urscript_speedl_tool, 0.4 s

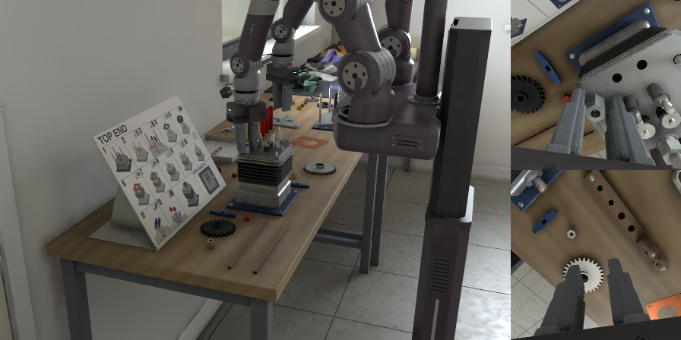R 82 474 1748, 0 100 0, -64 0 76, 27. L -21 523 1514, 1 100 0, 87 0 49, 24. Base. Camera 694, 0 36 93, 100 0 0

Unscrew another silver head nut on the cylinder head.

speedl(in_tool([0.000, 0.000, 0.000, 0.00, 0.00, 0.00]), a=5) # right
rq_move(182) # right
speedl(in_tool([0.000, 0.000, -0.001, -0.01, 0.00, 2.13]), a=5) # left
rq_move(189) # left
set_base([0.000, 0.000, 0.000])
